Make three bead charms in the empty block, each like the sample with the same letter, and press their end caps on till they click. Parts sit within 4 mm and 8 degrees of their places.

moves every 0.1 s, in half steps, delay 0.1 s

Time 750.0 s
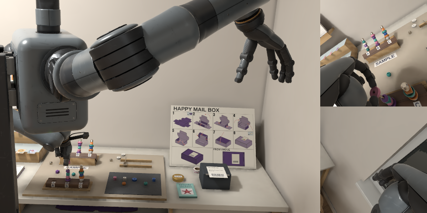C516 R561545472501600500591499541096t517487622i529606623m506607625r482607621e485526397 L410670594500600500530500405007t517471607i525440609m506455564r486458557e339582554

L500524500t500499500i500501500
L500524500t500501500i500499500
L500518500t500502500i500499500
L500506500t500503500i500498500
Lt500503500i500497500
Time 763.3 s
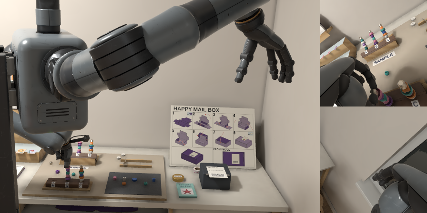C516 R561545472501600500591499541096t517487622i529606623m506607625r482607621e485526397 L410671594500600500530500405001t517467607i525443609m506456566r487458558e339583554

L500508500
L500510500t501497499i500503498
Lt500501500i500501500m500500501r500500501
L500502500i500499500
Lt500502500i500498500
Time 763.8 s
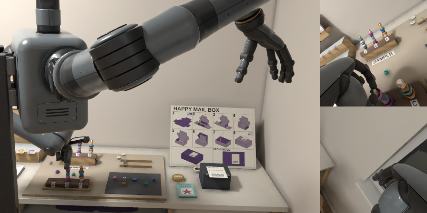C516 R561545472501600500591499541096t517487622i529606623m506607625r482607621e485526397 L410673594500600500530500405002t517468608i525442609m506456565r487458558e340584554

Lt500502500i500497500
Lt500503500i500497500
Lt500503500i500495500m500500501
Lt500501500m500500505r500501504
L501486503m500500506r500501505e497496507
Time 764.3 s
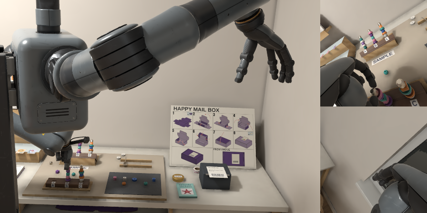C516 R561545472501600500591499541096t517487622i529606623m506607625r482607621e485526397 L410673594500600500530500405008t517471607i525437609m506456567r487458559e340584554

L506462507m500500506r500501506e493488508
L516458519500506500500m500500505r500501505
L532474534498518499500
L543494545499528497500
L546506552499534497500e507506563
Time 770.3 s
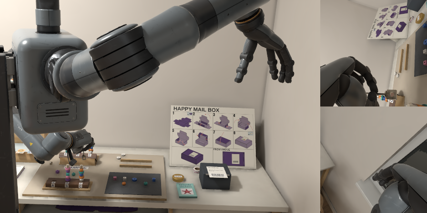C516 R561545472501600500591499541096t517487622i529606623m506607625r482607621e485526397 L421654601487568572427543447000t517462607i524451609m506456567r487459560e343580582

L410478473534518507500
L416488473533518509500
L424500479533516509500
L438520484536512508500
L451542487537508504500
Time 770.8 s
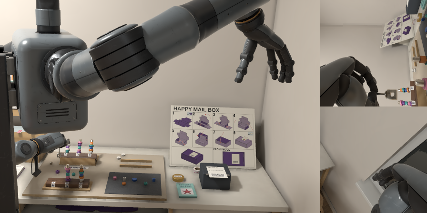C516 R561545472501600500591499541096t517487622i529606623m506607625r482607621e485526397 L400651595496541591418551474000t517462607i524451609m506456567r487459560e339574581

L467568491536502501500
L483584495533500502500
L494578498529498503500
L500562500521498502500e540564453
L500534500e521532468
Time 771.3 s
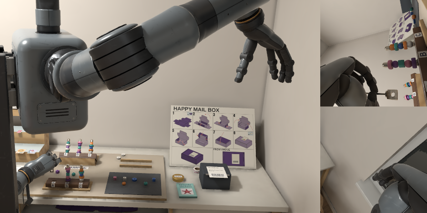C516 R561545472501600500591499541096t517487622i529606623m506607625r482607621e485526397 L396669594498512599417555491000t517462607i524451609m506456567r487459560e349595568

L498512499
hold
L500500500500500500500
hold
hold
L508512501503502503500
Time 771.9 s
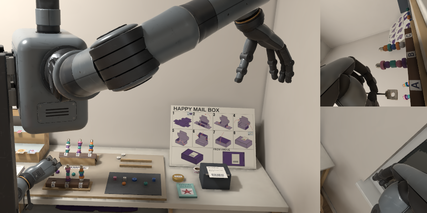C516 R561545472501600500591499541096t517487622i529606623m506607625r482607621e485526397 L396671594498512599417555492000t517462607i524451609m506456567r487459560e350597567

L514524501505504504500e520524488
L513524501504504501500e518522481
L504520500e511514483
L500516500500500500500i500504497
L500514500
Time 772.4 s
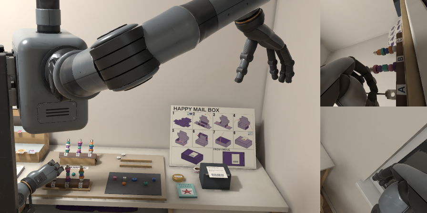C516 R561545472501600500591499541096t517487622i529606623m506607625r482607621e485526397 L398676594500509600416554495000t517462607i524451609m506456567r487459560e354601563

hold
hold
hold
L500510500t500499500i500502499
L500520500t501500500i500501500
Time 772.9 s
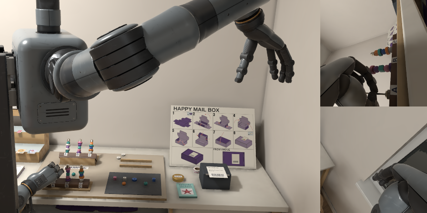C516 R561545472501600500591499541096t517487622i529606623m506607625r482607621e485526397 L398677594500509600416554495000t517462607i524451609m506456567r487459560e356603563

L500514500t500501500i500499500
Lt500502500i500498500
Lt500503500i500497500
Lt500503500i500497500
Lt500507500i501490500m500500503r500501503
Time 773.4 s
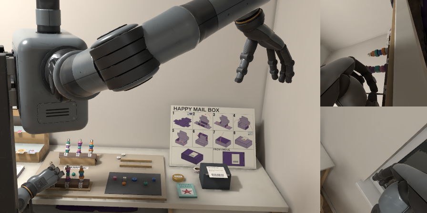C516 R561545472501600500591499541096t517487622i529606623m506607625r482607621e485526397 L398680594500509600416554495000t517464607i524448609m506456567r487459560e357604562

Lt500505500m500500505r500501504
Lt500502500m500500506r500501505
L501498498i500497500r500500504
L499478487t501505501i501493500m500500503
L503458471t500507501
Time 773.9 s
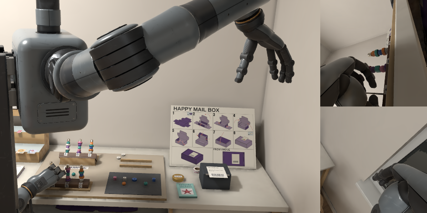C516 R561545472501600500591499541096t517487622i529606623m506607625r482607621e485526397 L398679593500509600416554495005t517469607i525439609m506456574r487460566e356603562

L524464466495496496500
L549482468486492492500t500502500
L560494472478488489500
L562500479474486485500
L566506481472484483500
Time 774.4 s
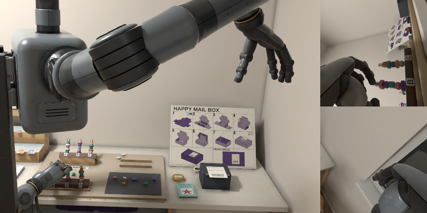C516 R561545472501600500591499541096t517487622i529606623m506607625r482607621e485526397 L408673585493521597420557482014t517475608i526433609m506456575r487460566e354601559

L571508478470482484500
L573508477470484484500
L575510478470484484500
L575510480470484484500
L573510484472484485500
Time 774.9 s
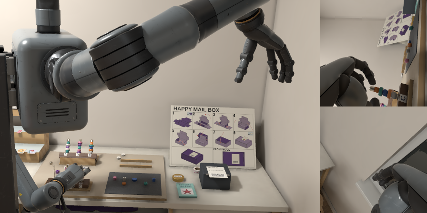C516 R561545472501600500591499541096t517487622i529606623m506607625r482607621e485526397 L425677579484546587433560456014t517475608i526433609m506456575r487460566e359605552

L572510492472484485500
L572510498470484484500e540522492
L569510506470484484500e541524505
L568510512470484484500e542526519
L568510523470484484500e544526530
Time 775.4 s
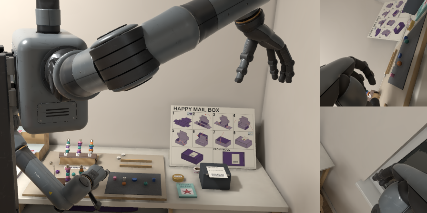C516 R561545472501600500591499541096t517487622i529606623m506607625r482607621e485526397 L445680577480571568451553431014t517475608i526433609m506456575r487460566e370612548

L567508531470484484500e545522539
L564508540470482484500e544520545
L562510544470482484500e546516548
L563510546470484484500e544514535
L563510548470484484500e544510530
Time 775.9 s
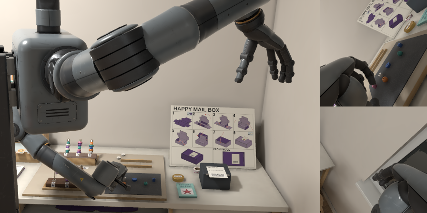C516 R561545472501600500591499541096t517487622i529606623m506607625r482607621e485526397 L465684586484591539474535410014t517475608i526433609m506456575r487460566e385618561

L563510546470484484500e545510533
L563510546472484485500e547508527
L561512548472484485500e548506521
L559512547472484485500e547502534
L549508539475486486500e539500532
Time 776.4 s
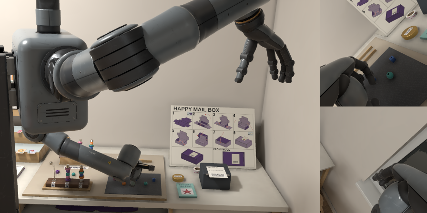C516 R561545472501600500591499541096t517487622i529606623m506607625r482607621e485526397 L482689598494599511492510401014t517475608i526433609m506456575r487460566e398620569

L536504529483490489500
L519504516491496494500
hold
hold
hold
